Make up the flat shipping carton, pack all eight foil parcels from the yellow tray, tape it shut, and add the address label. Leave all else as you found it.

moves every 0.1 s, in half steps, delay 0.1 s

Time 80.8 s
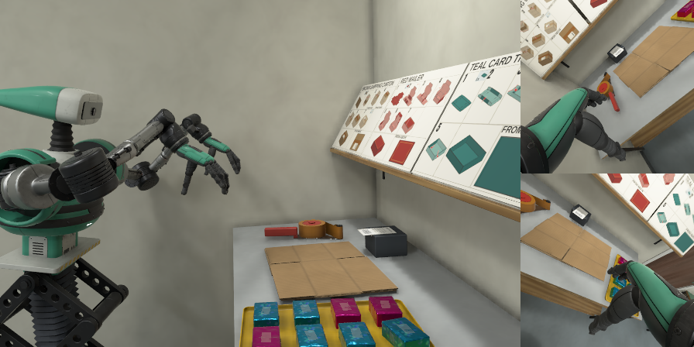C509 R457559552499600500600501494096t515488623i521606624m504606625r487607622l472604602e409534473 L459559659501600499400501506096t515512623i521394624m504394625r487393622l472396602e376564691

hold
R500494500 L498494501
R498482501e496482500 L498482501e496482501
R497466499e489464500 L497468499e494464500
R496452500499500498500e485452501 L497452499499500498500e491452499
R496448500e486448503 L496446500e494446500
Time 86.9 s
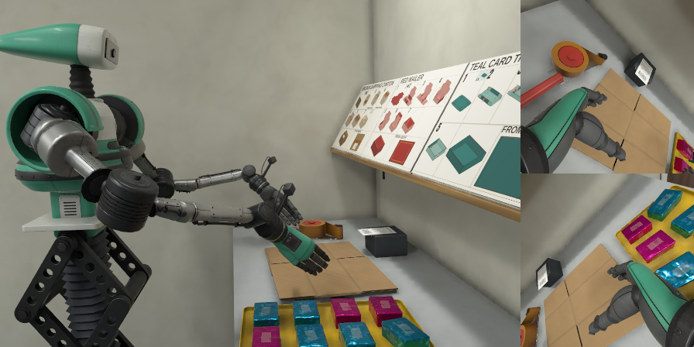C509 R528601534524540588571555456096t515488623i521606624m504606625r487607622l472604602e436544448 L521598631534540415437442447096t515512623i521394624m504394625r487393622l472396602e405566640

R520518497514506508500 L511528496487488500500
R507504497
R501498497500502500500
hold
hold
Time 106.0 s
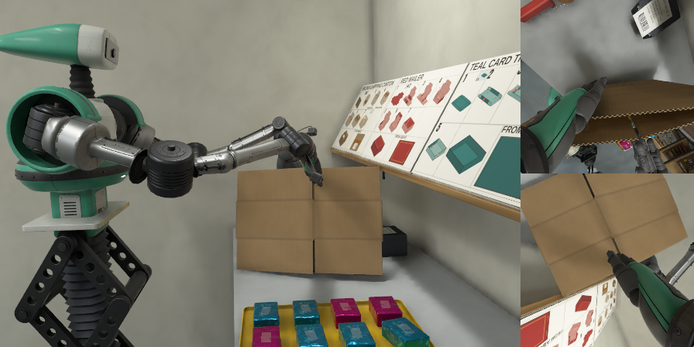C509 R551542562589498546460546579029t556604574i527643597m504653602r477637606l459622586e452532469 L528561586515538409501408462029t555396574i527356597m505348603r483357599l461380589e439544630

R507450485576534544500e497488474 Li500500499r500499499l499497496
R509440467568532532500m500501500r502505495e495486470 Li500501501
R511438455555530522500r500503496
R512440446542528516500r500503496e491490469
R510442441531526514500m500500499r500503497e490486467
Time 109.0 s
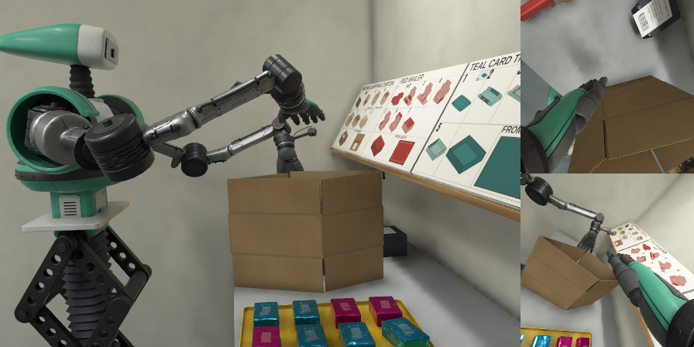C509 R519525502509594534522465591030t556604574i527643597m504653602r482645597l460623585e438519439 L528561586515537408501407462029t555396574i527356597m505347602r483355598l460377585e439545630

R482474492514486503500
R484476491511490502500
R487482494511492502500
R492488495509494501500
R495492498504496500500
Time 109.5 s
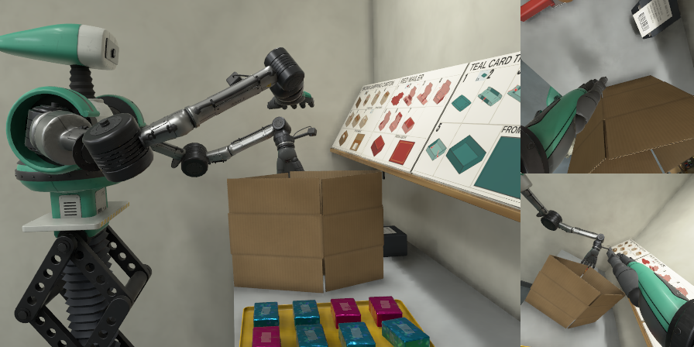C509 R515519501504589546514454588030t556604574i527643597m504653602r482645597l460623585e438519439 L528561586515537408501407462029t555396574i527356597m505347602r483355598l460377585e439545630

hold
hold
hold
R498504501 L504490505503514490500
R497510499 L509478512506528481500
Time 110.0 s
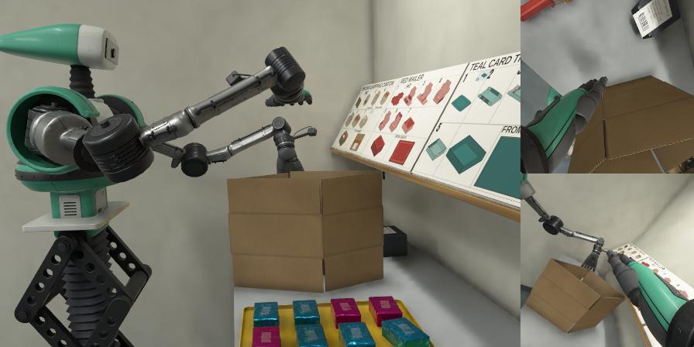C509 R514519501503588547512453587030t556604574i527643597m504653602r482645597l460623585e438519439 L528561586514537408499407462029t555396574i527356597m505347602r483355598l460377585e439544630

R499514498 L512470515508536476500
R500514500 L514470514507540474500
R500514500 L514468514509544473500
R498512501 L511468513509544473500
R498512501 L511468511510542471500
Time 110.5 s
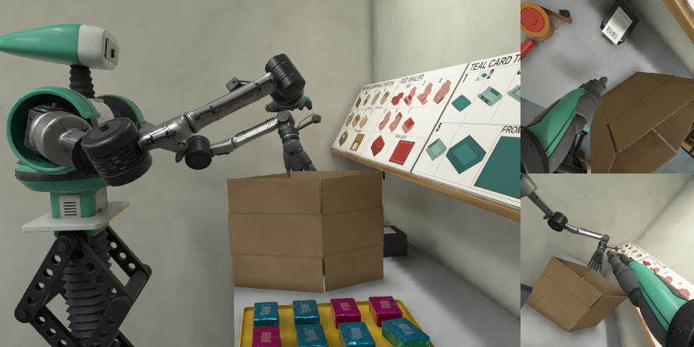C509 R514522501502588547513453587030t556604574i527643597m504653602r482645597l460623585e437521438 L530553590490543411463415463029t555396574i527356597m505347602r483355598l460377585e444535629

R498512501 L508468510510542471500
R500512500 L505468507511542472500
R499514498e496498495 L503470503513542472500
R500516500 L500472500513542472500
R498514501 L497474497514542474500
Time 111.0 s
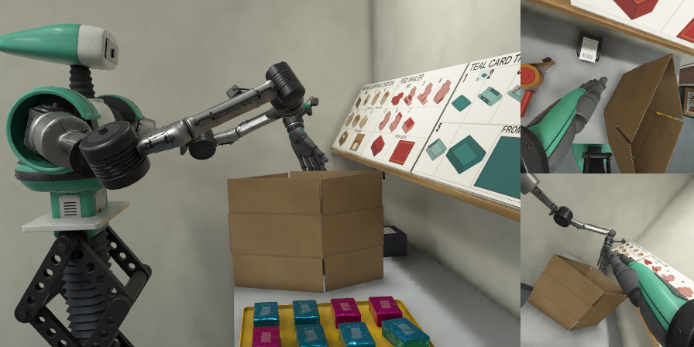C509 R514526501502588547513453587030t556604574i527643597m504653602r482645597l460623585e436521437 L531547592471556422432431475029t555396574i527356597m505347602r483355598l460377585e447529628

R498518501 L494476496515542473500
R500516500 L492476495515542473500
R498518501 L491478493514542474500
R498518501 L492476490510544475500
R499518498 L492476490509544473500
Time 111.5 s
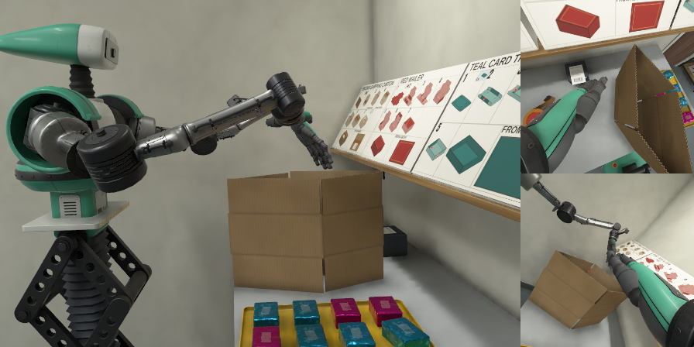C509 R513531501502588547513453587030t556604574i527643597m504653602r482645597l460623585e435523437 L529540592461576447410455502029t555396574i527356597m505347602r483355598l460377585e448525627

R499518498 L489478489507544474500
R498518501 L489480489507542472500
R498518501 L491478488507542472500
R498516501 L492484490507544472500
R500516500 L493488488507544472500
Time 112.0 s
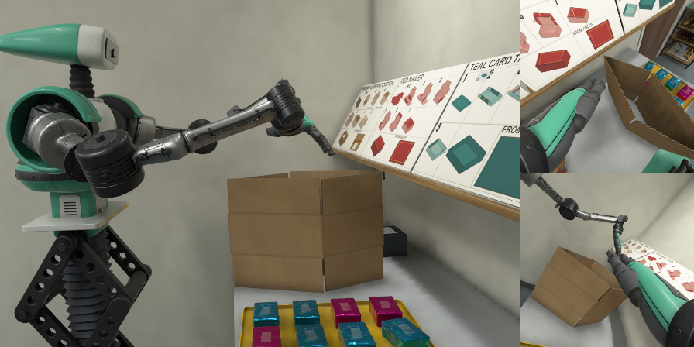C509 R513536501502588547513453587030t556604574i527643597m504653602r482645597l460623585e434525436 L527535590466589469410479538029t555396574i527356597m505347602r483355598l460377585e448524628

R500514500 L494492489508542471500
R500512500 L494494489508542471500
R498510501 L494498489509542473500
R498508501 L494502489511542472500e496502508
R500508500 L496504489511542472500
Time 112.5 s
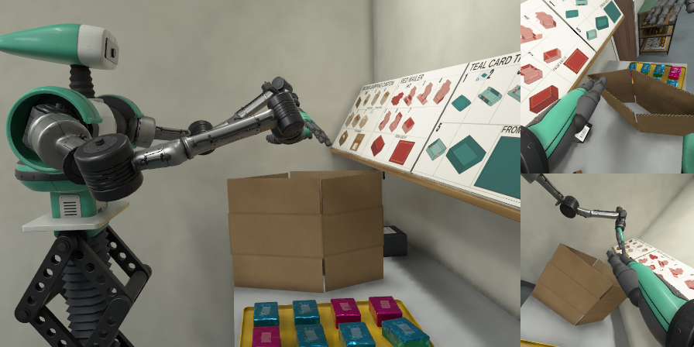C509 R513540501503588547513453587030t556604574i527643597m504653602r482645597l460623585e433527436 L526534587483598488429497570029t555396574i527356597m505347602r483355598l460377585e447526629

R500510500 L496504491511542472500
R498510501 L496506491511542472500
R498510501 L496506491509540473500
R500510500 L497506493509534478500
R500510500 L496504495506528483500
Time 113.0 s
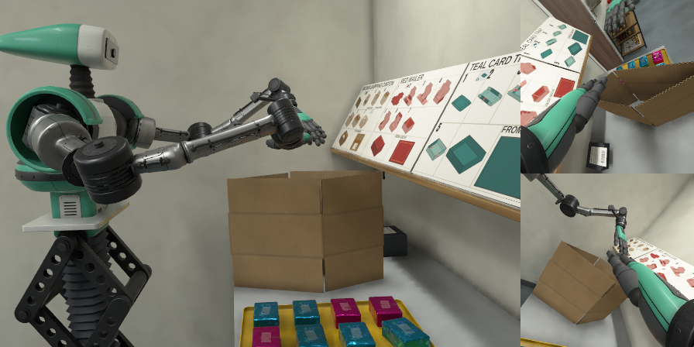C509 R513542501503588547513453587030t556604574i527643597m504653602r482645597l460623585e433528436 L526536585505600499458503591029t555396574i527356597m505347602r483355598l460377585e446527630

L497502497503516490500
hold
hold
hold
L500500500t511508505i499505506m500502503
Lt523532521i497514515m499513512r501506506l501501502
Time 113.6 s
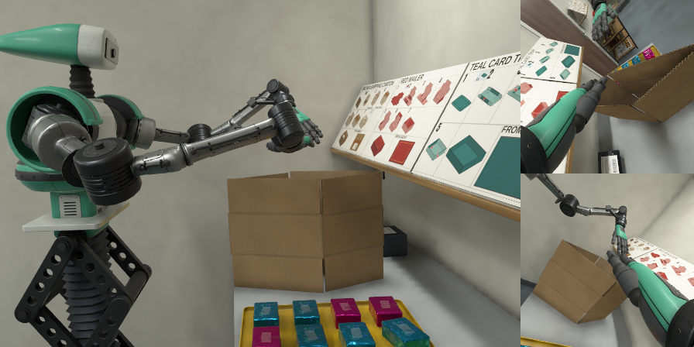C509 R513543501503588547513453587030t556604574i527643597m504653602r482645597l460623585e433528436 L526536585514599501470503595029t556396574i527357597m505347602r483355598l460377585e446528630

Lt514562539i495529523m499524518r502518515l504505506
Lt480585545i495530520m499536518r503523517l508511512
Lt441585530i497519511m500532511r503522514l509512512
Lt450556512i499510504m500521505r503521510l508513510
Lt467528498l504508506
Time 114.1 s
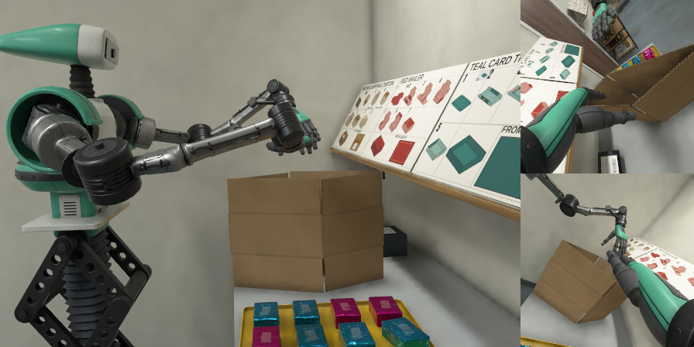C509 R513543501503588547513453587030t556604574i527643597m504653602r482645597l460623585e433528436 L526536585514599501470503595090t536494626i521391623m504388624r486381617l469389597e446528630

Lt487511497i500502501l502505503
Lm500501500r500503501
Lr500501500
hold
hold
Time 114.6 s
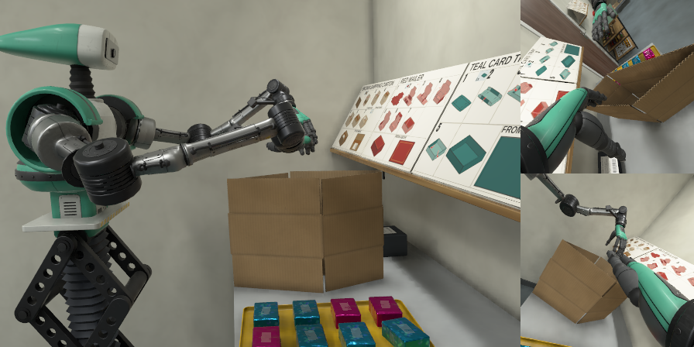C509 R513543501503588547513453587030t556604574i527643597m504653602r482645597l460623585e433528436 L526536585514599501470503595096t515513623i521394624m504393625r488393622l472396602e446528630

Rt510493504i499496505m500498503r500500501
Rt523468520i497484515m500487511r501494506l501499501
Rt514438538i495475521m500475518r503485514l504494507
Rt480415545i495469520m500466516r504477517l508488512
Rt441415530m500472512r504472517l509486513
Rt450448513i499487506m500481506r502479510l507490508
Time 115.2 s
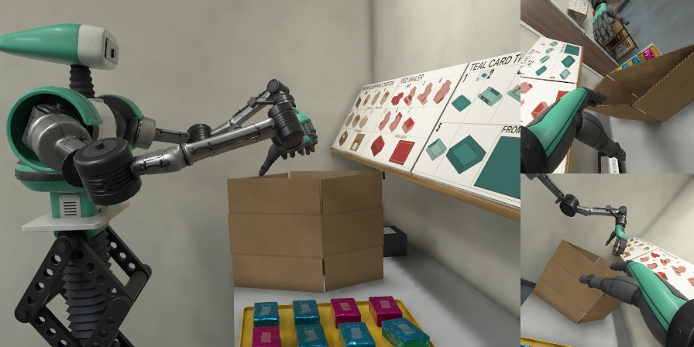C509 R513543501503588547513453587081t550517625i521608623m504618623r486621616l467612597e433528436 L526536585514599501470503595096t515513623i521394624m504393625r488393622l472396602e446528630

Rt467471499i500498501m500489503r501486506l504496503
Rt488489497l502496503
Rt493494498
Rt497498499 B505499500
B513497500
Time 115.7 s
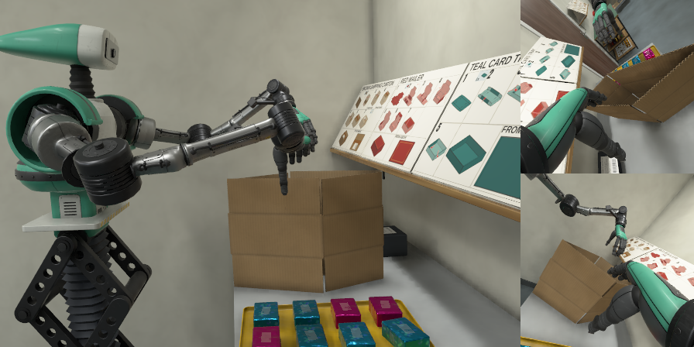C509 R513543501503588547512453587096t515488623i521606624m504607626r487607622l472605602e434528436 L526536585514599501470504595096t515513623i521394624m504393625r488393622l472396602e447528630

B520496500
B526495500
B530494500
B531494500
B529494500
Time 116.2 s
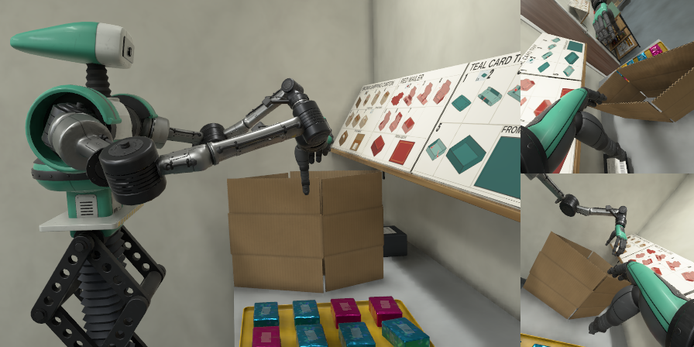C509 R527544498502588547513453587096t515488623i521606624m504607626r487607622l472605602e444528434 L540536582514599501470503595096t515513623i521394624m504393625r488393622l472396602e457528628

B525495500
B518496500
B510498500
hold
hold
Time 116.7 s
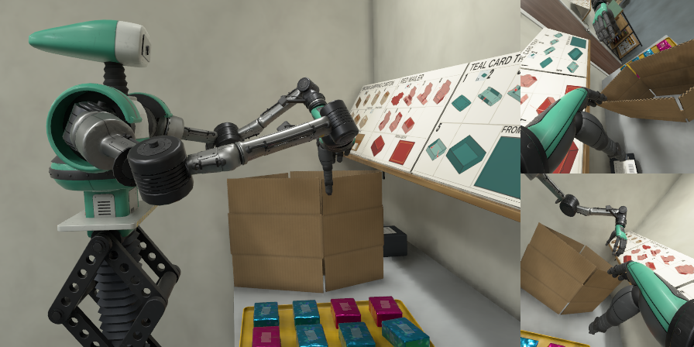C509 R537544497502588548513453587096t515488623i521606624m504607626r487607622l472605602e456528432 L550537580513599501470503595096t515513623i521394624m504393625r488393621l472396602e469528626

hold
hold
hold
hold
hold
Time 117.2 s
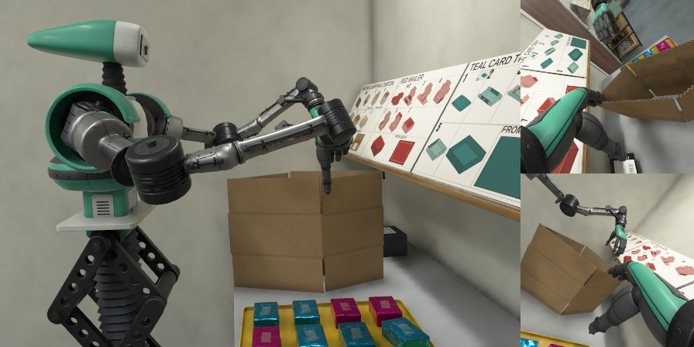C509 R536544497502588547513453587096t515488623i521606624m504607626r487607622l472605602e456528432 L549536581514599501470503595096t515513623i521394624m504393625r488393621l472396602e469528626

hold
hold
R501500502t500502501i500499500m500499500l500499500 L496500500t500499500i500501500m500501500r500501500l500506504
R506500515496496495500t500511501i500494501m500493499r500494500l500496503 L485504495t500494501i500506501m500506500r500506500l501523507
R511500530492492490500t500517501i500489501m500488500r500488500l501492504 L471506490500498500500t500489501i500511501m500512500r500512500l500512506
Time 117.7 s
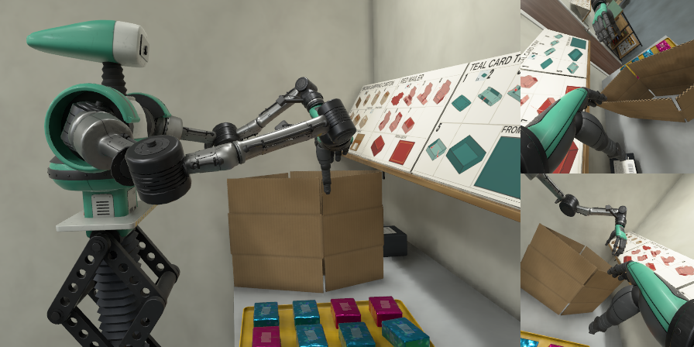C509 R536544497503588547512453587096t515489623i521605624m504606625r487607622l472604603e456528432 L548536580514599501470503595096t515512623i521395624m504394625r488394622l472399604e469529626

R512498538491490488500i500486501m500488500 L462506489t500485501i500514501m500512500r500512500l500502501
R510496539491490486500t500511500i500488500m500487500r500489500 L458506490501498502500t500486500i500513500m500512500r500512500l500500501
R512496544488490485500t500512500i500489500m500488500r500489500l500494503 L453508488501496502500t500487500i500512500m500512500r500512500l501508501
R516498549488488485500t500514500i500489500m500488500r500489500l500490503 L449510483t500487500i500511500m500512500r500512500l501514501
R519498551488488485500t500511500i500488500m500488500r500489500l500485502 L447510484500496500500t500487500i500512500m500512500r500512500l500511500
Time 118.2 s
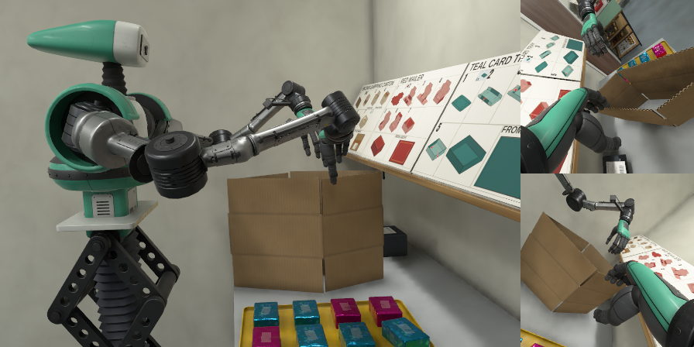C509 R540543508509592539498461592059t515512624i521585625m504586625r487588622l472594608e462527439 L537538577514599502467503595061t515491624i521416625m504414625r488414622l473415610e464535632

R520498552487488483500t500503500i500490500m500489500r500488500l500486501 L447510484t500499500i500502500m500504500r500506500l500502499
R518498553487488481500t500501500i500495500m500495500r500495500l500490500 L445510484501496502500t500493500i500504500m500502500r500506500l500501500
R517500551487486483500t500498500i500499500m499500500r500495500e527478537 L444510482t500501500m500502500r500502500l500501500
R518498549487488483500t500506499i500496499m500499499l500498500e525478538 L444508482503498501500t500496500i500505500m500505500r500504500l500503500
R518498549487488483500t500501500i500499500m500498500 L444510482503496501500t500498500m500505500r500502500
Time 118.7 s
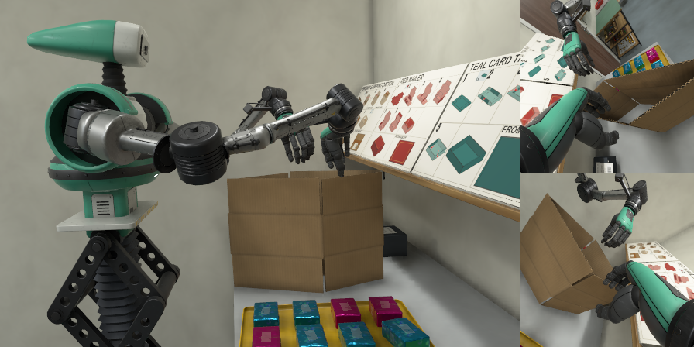C509 R547544523520594528480476595041t515519624i521574625m504575625r487575622l473576609e472523451 L521542572514599504464501593043t515482624i521425626m504423625r488425622l473423609e456541638

R516502549487486483500t500503500i500498500m500499500 L444510482t501491499i500505499m500501500
R516506549487486483500t501509499i500496500m500497500 L447510484500498500500t501481496i500510498m500504499
R516504549487488483500t500500501i500501500m500499500 L448508485501496502500t500501500i500499500m500501500
R515504546488488485500t500497500 L449510485
R512504538489490487500m500501500 L456508486501498502500
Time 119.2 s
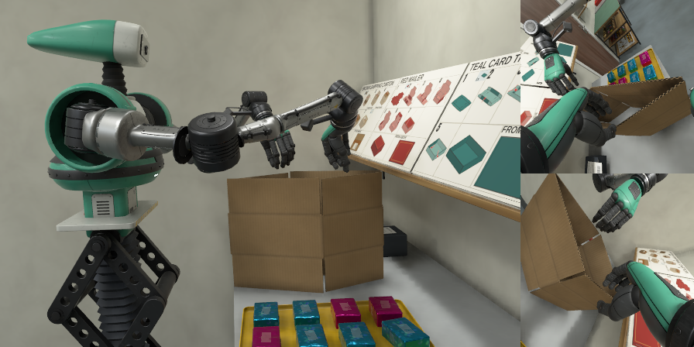C509 R552545536531593520466491593035t515522625i521572625m504572625r487574622l472576609e478519464 L506544568513599505461500592033t515476624i521429625m504427625r488426622l473424609e450544642

R511506530491492488500 L463506488500498500500
R510504526494492489500 L469504490500498500500
R507504525495494491500 L473504491
R506502515496496495500 L483502496
hold
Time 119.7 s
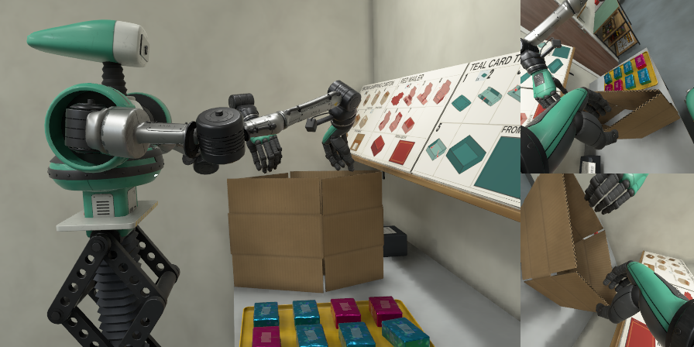C509 R554546542537591517460500591039t515520624i521573625m504573625r487574622l473576609e480517471 L499546566513599506460500591038t515480624i521427625m504427625r488426622l473424609e447545644

R500500500 L499500498
hold
hold
hold
R498506501500502500500t500505500i500495500m500496500r500494500l500495500 L501506502t500496500i500505500m500505500r500505500l500505500
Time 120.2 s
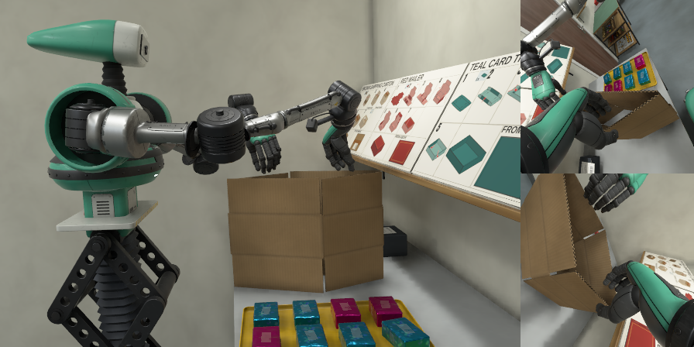C509 R554546542537591517459500591039t515520624i521573625m504573625r487574622l473576609e480517472 L498546566513599506460500592038t515480624i521427625m504427625r488426622l473424609e447545644

R496516501 L503516501
R498530501i500495500m500496500r500494500l500495500 L502530499500502500500t500496500i500505500m500505500r500505500l500505500
R500540500t500504500i500495500m500496500r500494500l500495500 L500540500t500496500i500505500m500505500r500505500l500505500
R500546500i500495500m500496500r500494500l500495500 L498548501i500505500m500505500r500505500l500505500
R500548500t500503500i500495500m500496500r500494499l500495500e496518495 L498548501t500496500i500505500m500505500r500505500l500505500
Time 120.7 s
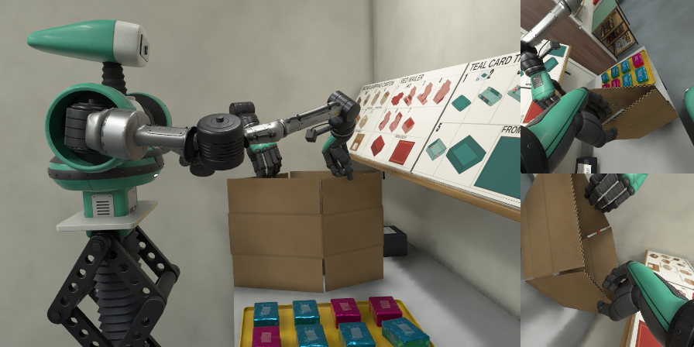C509 R554554543537591516460500592026t515526624i521566625m504568625r487565622l472568609e479520471 L499553566513599505460500592025t515474624i521434625m504434625r488433622l472432609e444547645

R500544500t500503500i500495500m500496500r500494499l500495500e496514495 L500542500t500496500i500505500m500505500r500505500l500505500
R499538498t500504500i500495500m500496500r500494500l500495500 L500536500t500496500i500505500m500505500r500505500l500505500
R500526500i500495500m500496500l500495500 L500526500t500496500i500505500m500505500r500505500l500505500
R500516500t499504500i500495500m500496500r500495500l500494500 L500516500t500496500i500505500m500505500r500505500l500505500
Rt499504500i500494500m500495500r500494500l500494500 L500508500t500496500i500505500m500505500r500505500l500505500
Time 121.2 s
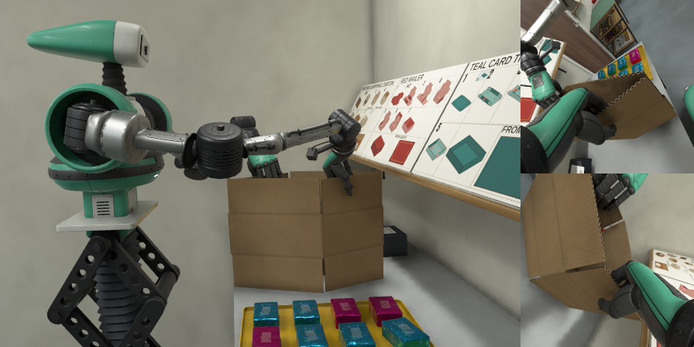C509 R554564543537591516460500592013t515531624i521558626m504561625r487556622l472559609e478525471 L499564566513599505460500592011t516468624i521442626m504443625r488442622l472440609e439551646

Rt500504500i500494500m500495500l501494500 Lt499496500i500505500m500505500r500505500l500505500
Rt500504500i500494500m500495500r500500499 Lt499496500i500506500m500505500r500505500l500505500
R500500500t500504500m500495500r500502500l500497500 Lt500495500m500504500r500504500
Rt500504500m500495500 Lt500499500i500502500m500501500r500504500l501503500
Rt500501500i500497499m500498500 Lt501488496i499506497m500503498r500505500l501505500
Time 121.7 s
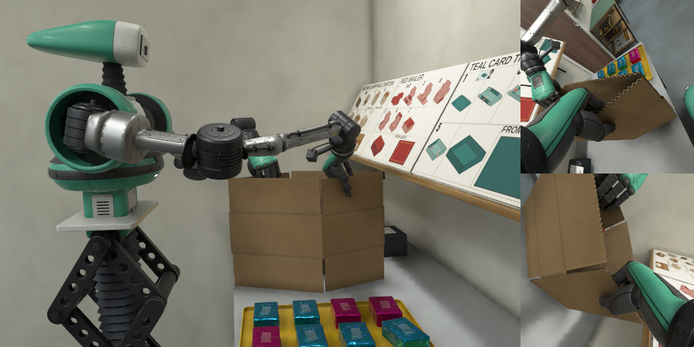C509 R554564543537591516460500592002t515536625i521552626m504553625r487554622l472553609e478525471 L499564566513599505460500592001t515465625i521448626m504448626r488448622l472447609e438551646

R500498500t501511496i499491496m500499498r500498499l500496500 L500496500t503477490i499512494m501506496r500504498
R499494496t503522491i498485494m500496497r501496499 L501494504t504469485i499515492m501508495r501506497
R489492483500502500500t504531485i498483492m500494496r501496498l501497499 L506492521t504471486l501502499
R480492469l502496499 L511492541i499517492m500508496r501504498
R471494462500502500500i499483492r500497499 L516494549500500500500i502516493
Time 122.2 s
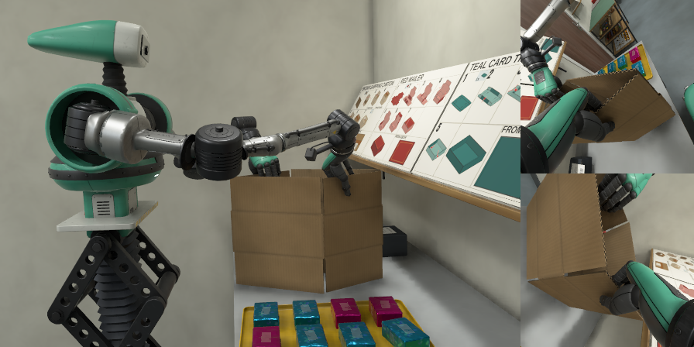C509 R553563540537591516461500592000t514537624i520550625m504551624r488552621l471551610e478525468 L500563569513599505461500592000t515462624i517450625m505449624r487450622l472451609e438550647

R469496463m501495498r500498499l502497499 L521498550500502500500l500501499
R465498464 L526500546t502471486i498515493
R464498466501502502500 L529500544
R462500472 L531498542500500500500
R459500475500502500500 L534498539
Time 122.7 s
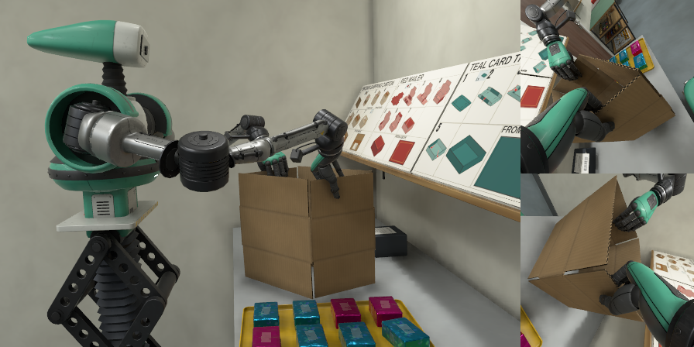C509 R543563530538591515462500592000t516537624i523550625m505551624r488551621l473550610e471528452 L507563583513599505463500593000t514462624i517450625m504450625r487450622l472450609e434546652

R455498476e474498452 L537498535500500500500
R454498479501502502500 L537498531
R451498482501502502500 L540500528502500499500
R450500487 L541500525
R449500489 L542498521i502516493m501507497
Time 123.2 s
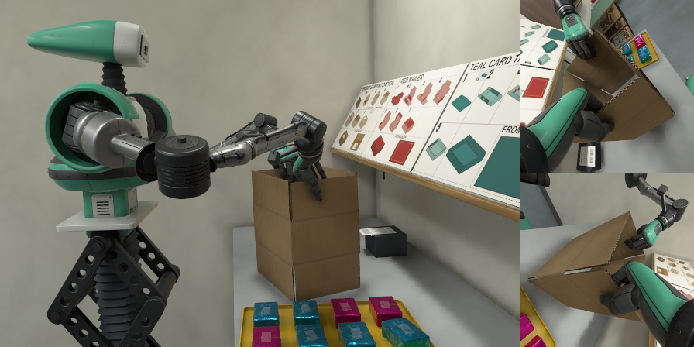C509 R531562525538591515463500593000t516538624i523550626m505551624r488551620l473550610e465529442 L517563591513599505464500593000t514462624i517450625m504450625r487450622l472450609e437546651

R449500494500502500500 L543498518
R446500499 L545500513499500498500
R445500501501502502500 L547500510t502471486i497513494
R446498505501502502500i496481491r500499500 L545498507502500499500
R446500510e482490479 L546498502502500499500
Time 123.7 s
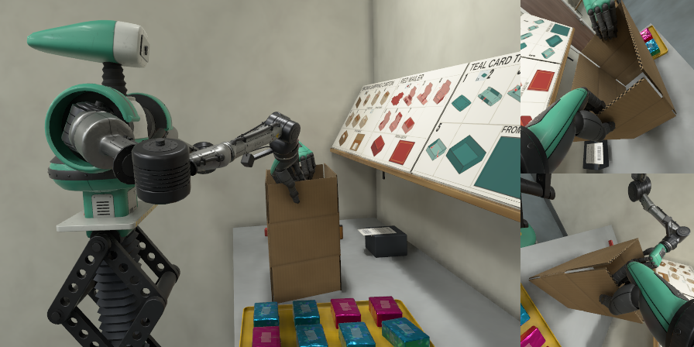C509 R517563525538591515465500594000t516538624i523550626m505551624r488551620l473549609e457529433 L529563594513599505464500593000t515463624i520450625m504450625r487450622l472450609e445545646

R447500513 L546498498i501515493l500501500
R450498514500502500500 L541498495500500500500
R467498510 L525498497
hold
hold
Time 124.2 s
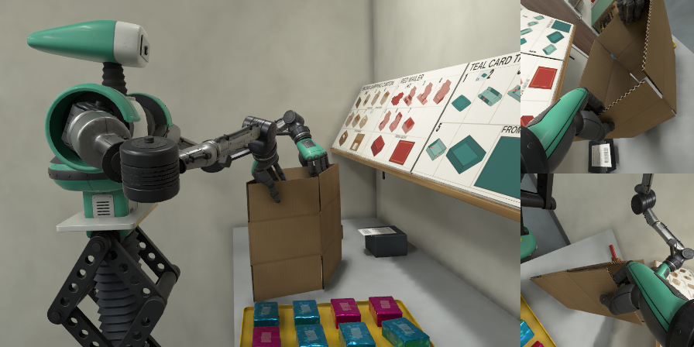C509 R506562528539591514466500594000t515538623i520551626m505551624r488551621l472549609e453527429 L539562593513599505466500594000t514463624i518450625m504449625r487449622l472450609e454543639

R500500500
L501500502
R497500499498496501500 L504500500499496498500
R496500500 L506498498499494498500
R502498499500500500500 L498498501500498500500
R509498496500506500500 L487498505500504500500
